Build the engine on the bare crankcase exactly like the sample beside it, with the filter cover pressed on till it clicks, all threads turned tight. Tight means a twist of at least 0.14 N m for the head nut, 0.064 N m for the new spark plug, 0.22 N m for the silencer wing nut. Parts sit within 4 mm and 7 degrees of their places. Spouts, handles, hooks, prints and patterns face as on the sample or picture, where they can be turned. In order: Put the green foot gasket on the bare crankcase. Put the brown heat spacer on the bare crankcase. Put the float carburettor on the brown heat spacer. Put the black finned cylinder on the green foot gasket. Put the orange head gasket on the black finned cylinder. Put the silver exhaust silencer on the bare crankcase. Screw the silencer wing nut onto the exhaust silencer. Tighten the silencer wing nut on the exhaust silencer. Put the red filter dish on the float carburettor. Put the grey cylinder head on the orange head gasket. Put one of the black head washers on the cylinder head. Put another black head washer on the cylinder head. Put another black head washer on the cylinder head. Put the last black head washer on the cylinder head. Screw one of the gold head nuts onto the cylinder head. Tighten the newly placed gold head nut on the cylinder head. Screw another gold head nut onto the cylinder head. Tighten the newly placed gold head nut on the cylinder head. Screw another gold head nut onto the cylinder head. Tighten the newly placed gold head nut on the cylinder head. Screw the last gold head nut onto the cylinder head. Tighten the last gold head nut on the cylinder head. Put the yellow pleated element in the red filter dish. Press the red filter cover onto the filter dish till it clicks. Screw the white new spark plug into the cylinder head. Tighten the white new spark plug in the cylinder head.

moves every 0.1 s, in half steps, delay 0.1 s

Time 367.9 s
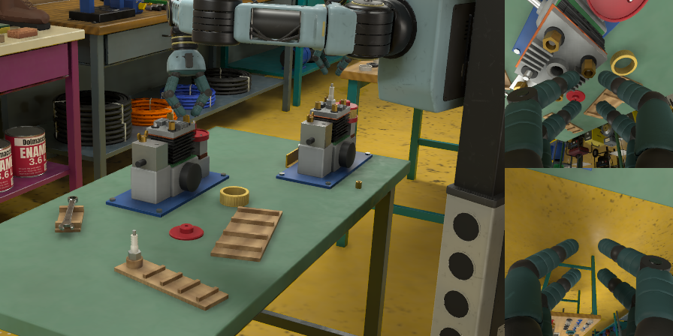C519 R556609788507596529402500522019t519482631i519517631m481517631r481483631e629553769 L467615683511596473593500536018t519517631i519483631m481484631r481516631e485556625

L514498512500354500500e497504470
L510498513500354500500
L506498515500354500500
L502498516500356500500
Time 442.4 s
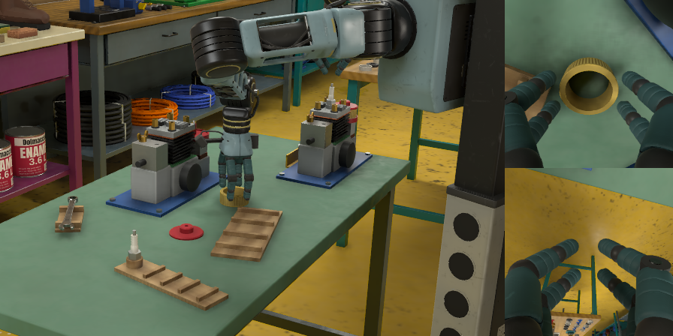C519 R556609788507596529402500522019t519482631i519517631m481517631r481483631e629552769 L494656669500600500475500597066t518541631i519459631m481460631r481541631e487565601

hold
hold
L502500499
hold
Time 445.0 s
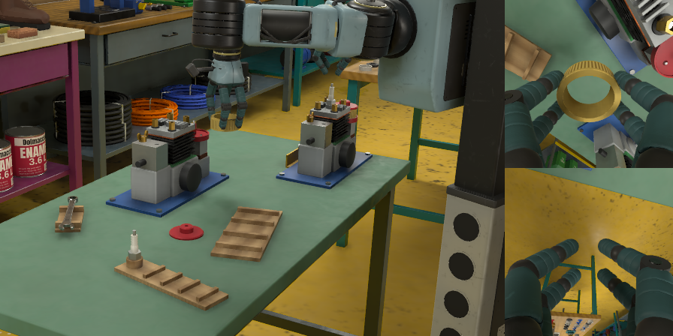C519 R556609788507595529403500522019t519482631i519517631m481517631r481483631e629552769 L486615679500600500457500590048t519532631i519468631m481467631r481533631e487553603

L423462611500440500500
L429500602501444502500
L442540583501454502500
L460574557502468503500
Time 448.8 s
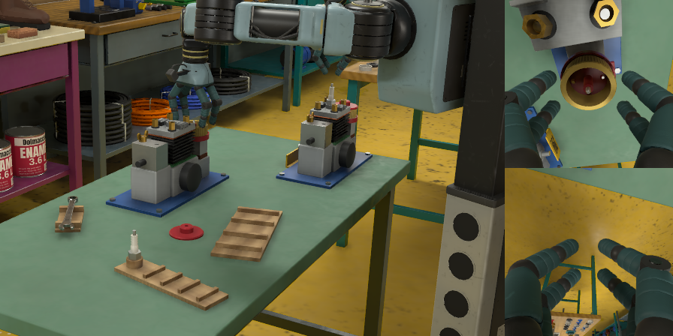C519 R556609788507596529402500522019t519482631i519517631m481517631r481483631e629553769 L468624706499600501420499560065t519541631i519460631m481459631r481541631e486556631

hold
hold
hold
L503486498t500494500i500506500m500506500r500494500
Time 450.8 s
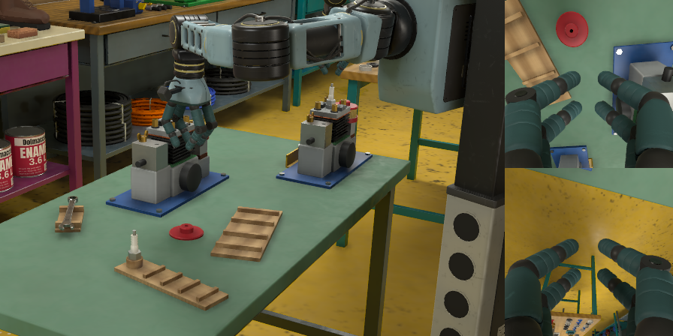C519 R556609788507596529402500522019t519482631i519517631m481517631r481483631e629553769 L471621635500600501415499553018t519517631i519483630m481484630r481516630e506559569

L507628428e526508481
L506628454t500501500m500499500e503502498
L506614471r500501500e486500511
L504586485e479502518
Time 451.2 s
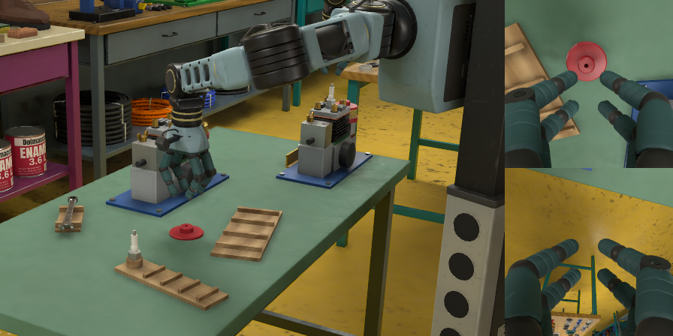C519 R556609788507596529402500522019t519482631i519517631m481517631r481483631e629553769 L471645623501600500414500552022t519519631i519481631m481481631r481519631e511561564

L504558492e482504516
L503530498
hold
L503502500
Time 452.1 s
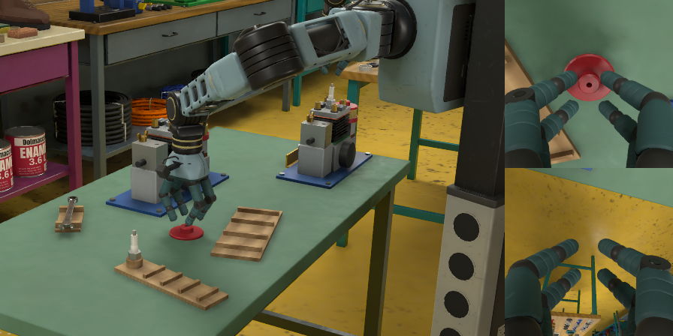C519 R556609788507596529402500522019t519482631i519517631m481517631r481483631e629553769 L471653622500600500414500552022t519519631i519481631m481481631r481519631e509561566

L503526500
L503526500
L503522500
hold
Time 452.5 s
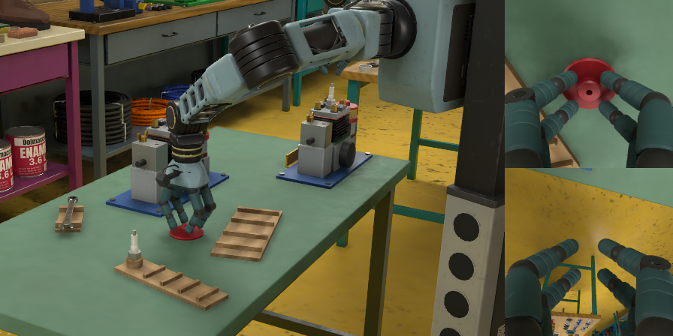C519 R556609788507596529402500522019t519482631i519517631m481517631r481483631e629553769 L471658622500600500414500552022t519519631i519481631m481481631r481519631e507561568

hold
L502500499
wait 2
Lt500495500i500504500m500505500r500495500
hold
Lt500495500i500504500
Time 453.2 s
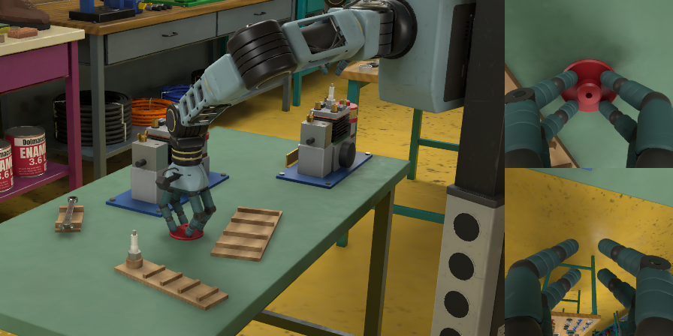C519 R556609788507596529402500522019t519482631i519517631m481517631r481483631e629553769 L471659622500600500414500552021t519519631i519481631m481481631r481519631e506561568

Lt500495500i500504500m500506500r500495500
Lt500495500i500504500m500506500r500495500
Lt500495500i500504500r500495500
Lt500495500i500504500m500506500r500495500
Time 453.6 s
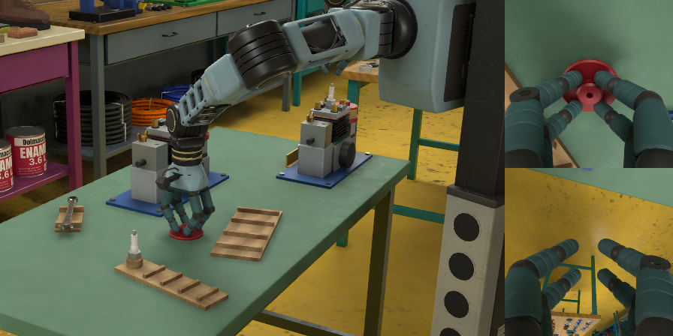C519 R556609788507596529402500522019t519482631i519517631m481517631r481483631e629553769 L471658622500600500414500552010t519512631i519486631m481486631r481513631e506561568

Lt500495500i500504501m500506500r500495500
Lt500494500i500504501m500506500r500494500
Li500505500m500501499
Li500506499r500495499
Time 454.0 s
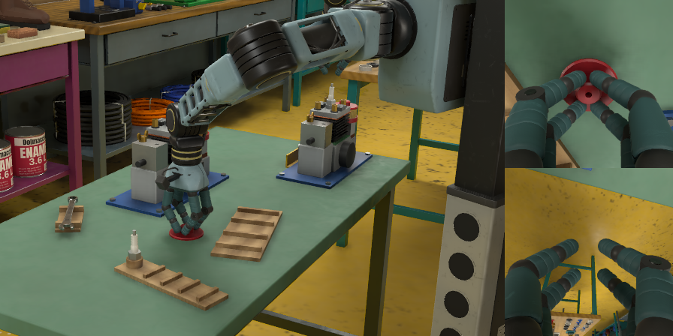C519 R556609788507596529402500522019t519482631i519517631m481517631r481483631e629553769 L471658622500600500414500552001t519507632i519490632m481490632r481508632e506561568

Lt500494496i500510495m500511495r500490495
Lt500488493i500518490m500521490r500482490
Lt500484491i500524486m500527486r500477486
L503494500t499487493i500520489m500522489r500480489
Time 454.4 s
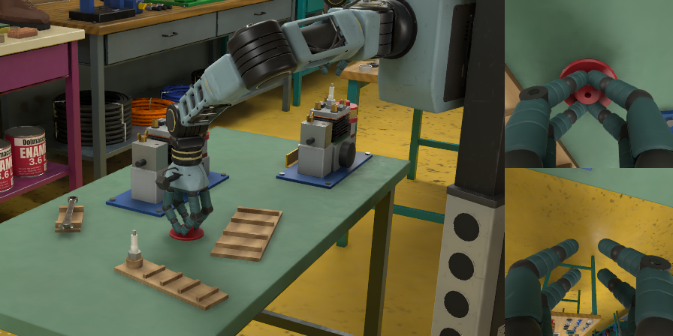C519 R556609788507596529402500522019t519482631i519517631m481517631r481483631e629553769 L471659622500600500414500552000t519505630i519493631m481492631r481505631e506561568

L503482500t499492496i500515492m500518491r500483491
L501456502
L501426504
L502396513t499491496i500516492m500515492r500484491
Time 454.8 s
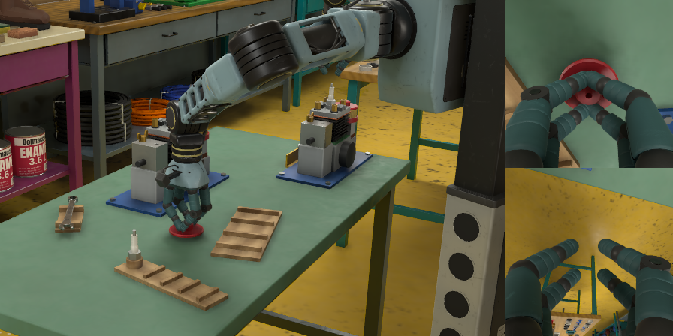C519 R555609788507596529402500522019t519482631i519517631m481517631r481483631e629553769 L471656622500600500414500552000t520502629i519495630m481497629r481503630e507561567

L501370529t499490495i500518490m500517490r500482489
L501358549t499488493i500520488m500519488r500480487
L499358570r500480488
L497370594
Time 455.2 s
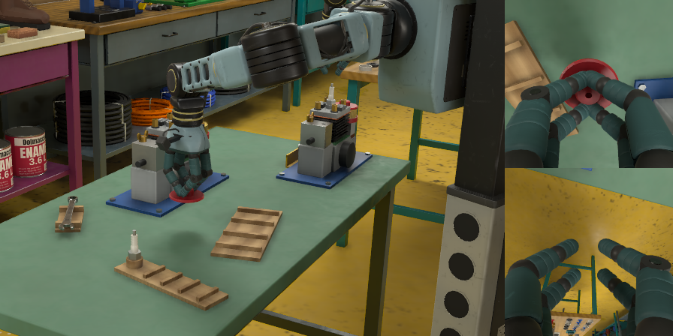C519 R556608788507595529403500522019t519482631i519517631m481517631r481483631e629553769 L471634628500600500414499551000t520501629i519495630m481497629r481503630e510560565

L496386615t499489494
L496404632
L495424645r500479487e413470611
L497442654e419462627
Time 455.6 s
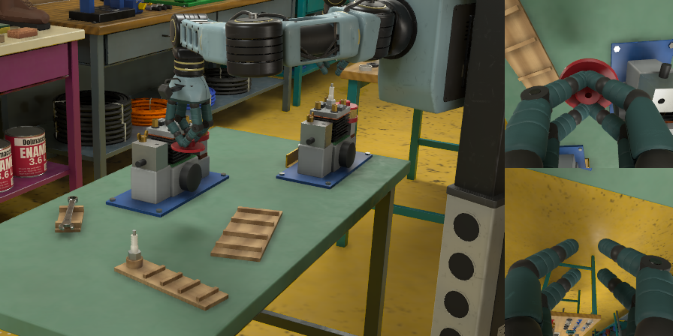C519 R556609788507595529402500522019t519482631i519517631m481517631r481483631e628553769 L470617644500600500414500552000t520501629i519495630m481497629r481504630e501558573

L496458660
L494470661
L494478664501502502500
L496492662i500521488
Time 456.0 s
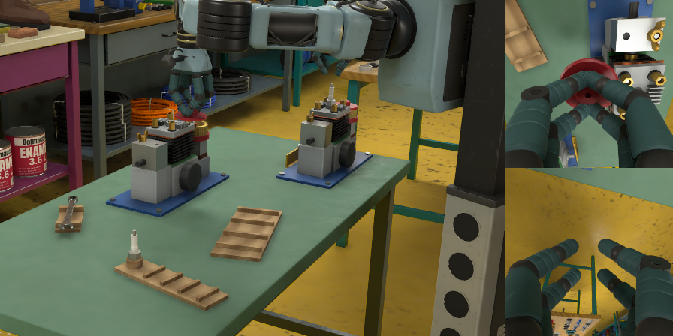C519 R556609788507595529402500522019t519482631i519517631m481517631r481483631e629552769 L469609670500600499414501552000t520501629i519495630m481497629r481504630e489552596

L496508660
L497530641
L499554610
L498564571
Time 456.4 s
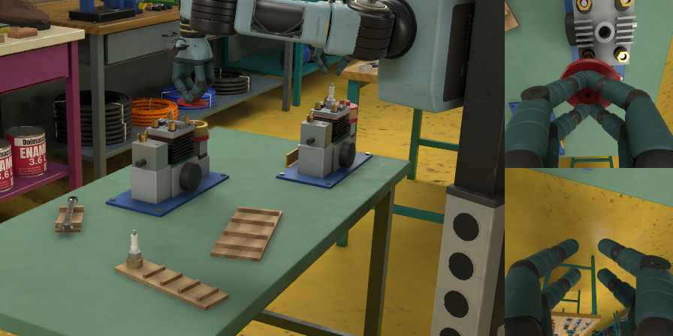C519 R556609788507595529402500522019t519482631i519517631m481517631r481483631e629552769 L468609696501600499415501552000t520501629i519495630m481497629r481504630e485550622

L498560534
L498544511m500518489
hold
Lm500517490
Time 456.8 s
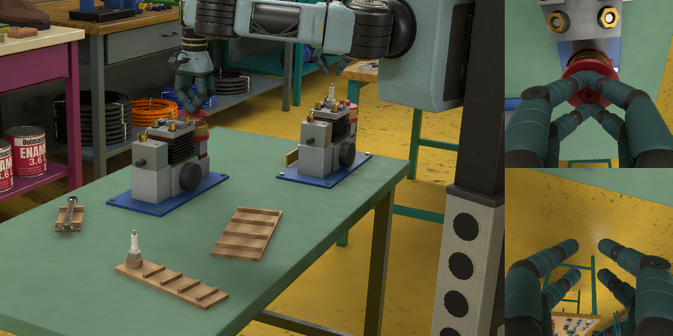C519 R556609788507596529402500522019t519482631i519517631m481517631r481483631e629552769 L468619706500600499415501553000t520500629i519495630m481499628r481505631e486554632

hold
L502500499
hold
hold
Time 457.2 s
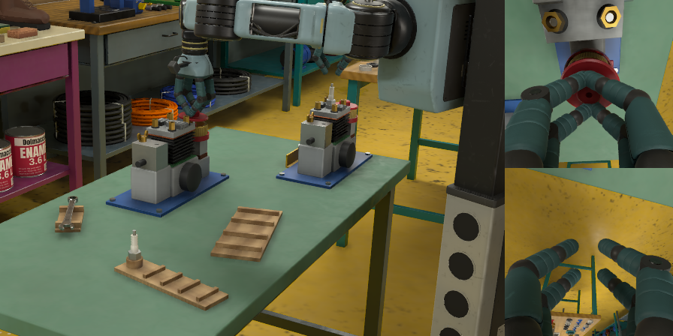C519 R556609788507596529403500522019t519482631i519517631m481517631r481483631e629552769 L468620706500600500415500553000t520500628i519495630m481499628r481505631e486555631

hold
L500500497
hold
hold
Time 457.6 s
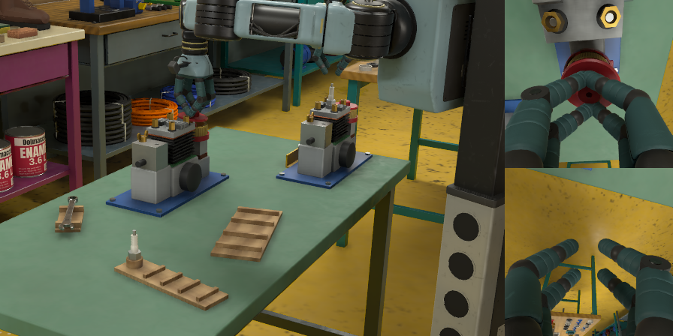C519 R556609788507596529402500522019t519482631i519517631m481517631r481483631e629552769 L468620706500600500415500553000t520500628i519494631m481500628r481506631e486555631

hold
L503500498502500499500i500522487r500476485
L503502498500500497500
L503506498
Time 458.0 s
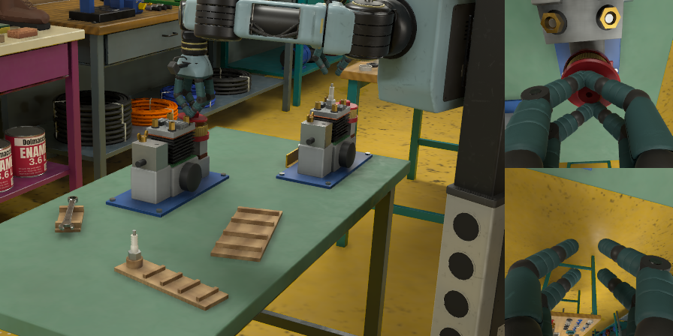C519 R556609788507596529402500522019t519482631i519517631m481517631r481483631e629552769 L468621706500600500415500553000t520500628i519494631m481501627r481507632e486555631

L503510498
L504512499
L502510499i500523486
L502506499
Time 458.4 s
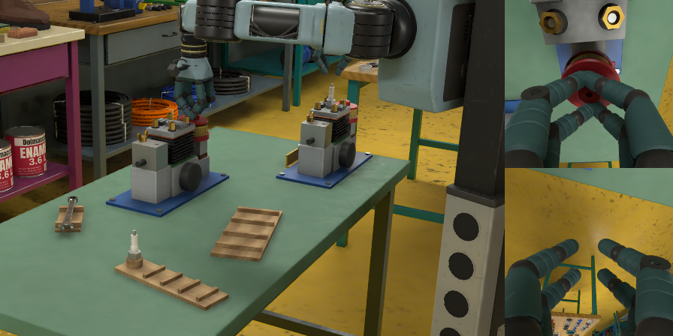C519 R556609788507596529402500522019t519482631i519517631m481517631r481483631e629552769 L468622705501600500415501553000t520499628i519493631m481501627r481507632e486556631

hold
hold
hold
L502506499
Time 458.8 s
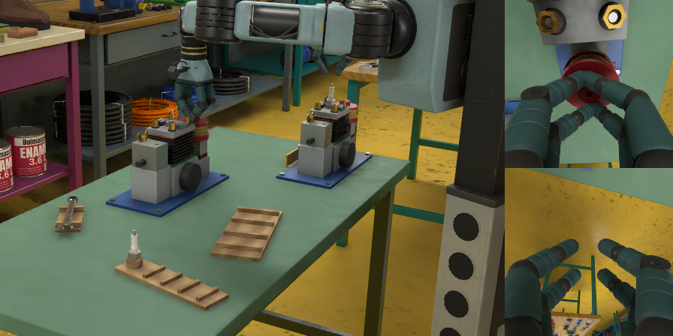C519 R556609788507596529402500522019t519482631i519517631m481517631r481483631e629552769 L468623706501600500415501553000t520499628i519493631m481501627r481507632e486556632

L502510499
L502516499t499493497i500520489m500511494r500479488
L502520499t499492496i500522487m500513493r500476486
L502524499i500523486m500514492r500475485
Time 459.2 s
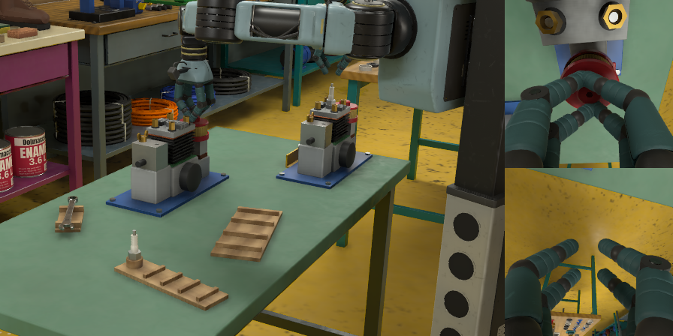C519 R556608788507596529402500522019t519482631i519517631m481517631r481483631e629552769 L468623706501600500415501552000t520499627i519493631m481502627r481507632e486556632

L502528499
L502528499
hold
L502522499t499491495
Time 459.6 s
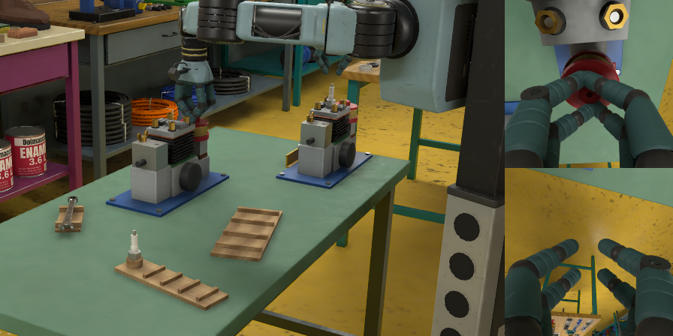C519 R556608787507596529402500522019t519482631i519517631m481517631r481483631e628552769 L468624706501600501415500552000t520499628i519493631m481501626r481508632e486557632

L502516499
L500510497
L502502499
L502496499
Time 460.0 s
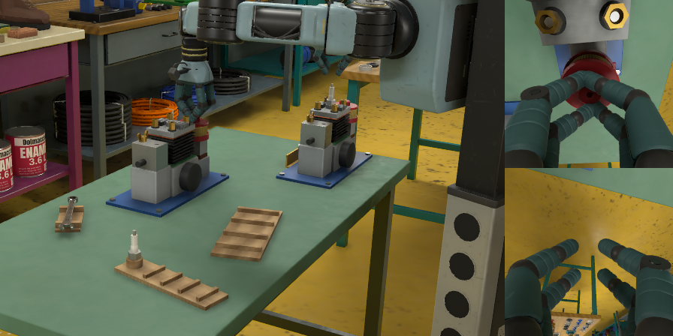C519 R556609788507596529402500522019t519482631i519517631m481517631r481483631e628553769 L468624706501600501415500553000t520499627i519493631m481501626r481507631e486557632

L502492499
L500490497
L502492496t499494497i500520488m500512494r500478488
hold
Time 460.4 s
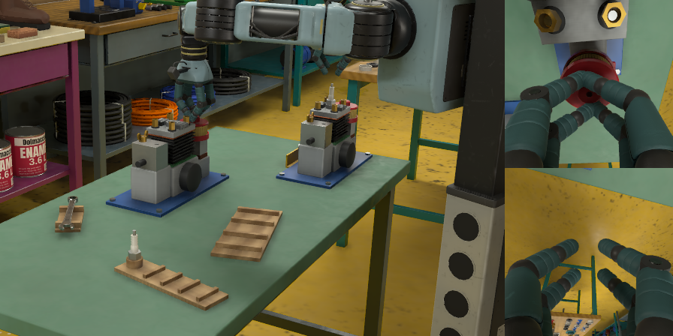C519 R556609788507596529403500522019t519482631i519517631m481517631r481483631e629553769 L468623706501600500415501553000t520498627i519493631m481501627r481507632e486556632

hold
Lt499496499i500517491m500508496r500482490
hold
L502502499
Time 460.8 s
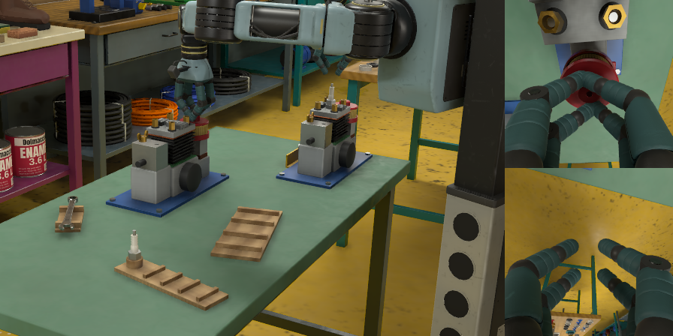C519 R556609788507596529403500522019t519482631i519517631m481517631r481483631e629552769 L468623705501600500415501553000t519499627i519493631m481501627r481507632e486556631

L502506499m500509496e502498506
L502510499e502500509
L502516499r500480489e502502509
L502520499t500494497i500521488m500511494r500479488
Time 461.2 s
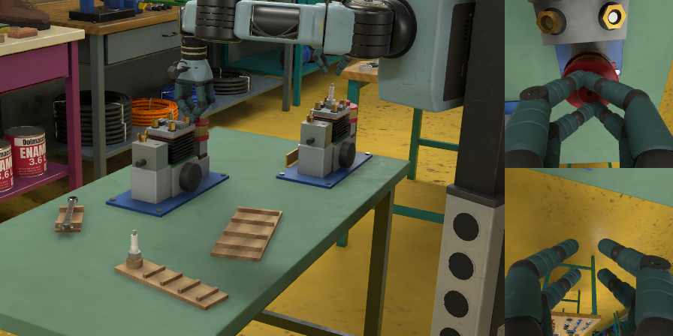C519 R556609788507596529402500522019t519482631i519517631m481517631r481483631e629552769 L468623706501600500415501553000t519499628i519491632m481501627r481508632e486556632

L502526496t500492496i500524486m500513492r500477486
L502532496t500491496i500527485m500515492r500475485
L502534496m500514492
L500536497
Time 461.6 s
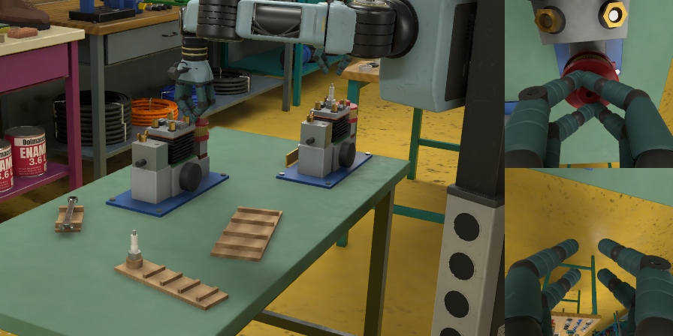C519 R556608788507596529402500522019t519482631i519517631m481517631r481483631e628552769 L468624706500600500415500553000t519499627i519490632m481502626r481507632e486556632

Li500526485
L500534497
L500526497
L500518497
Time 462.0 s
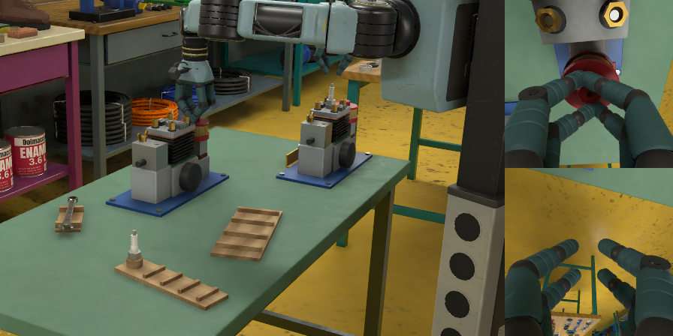C519 R556608788506596529402500522019t519482631i519517631m481517631r481483631e628553769 L468624706500600500415500553000t519499627i519490632m481502626r481508632e486556633

L500510497500500497500
L500502497
L502494496
L502492496
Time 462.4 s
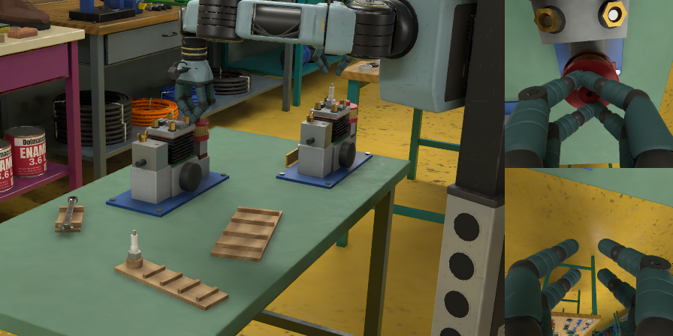C519 R556609788507596529403500522019t519482631i519517631m481517631r481483631e629553769 L468624706501600500415501553000t519498627i519490632m481502627r481507632e486556632

hold
Lt499493497i500524487m500511494r500478488
Lt499495498i500520490m500508496r500481490
Lt499498499i500517492m500505498r500484492
